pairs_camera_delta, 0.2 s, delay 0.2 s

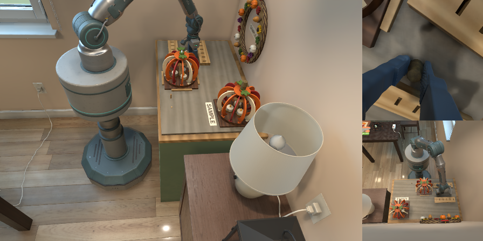R 61 -407 1509, -5 63 77, -35 -74 58, 25. Base. Camera 1755, 6 -63 -77

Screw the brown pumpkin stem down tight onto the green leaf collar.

position x=-1 y=-16 z=-37 rotation rx=+0.2 ry=-3.4 rz=-4.1 grip=-25
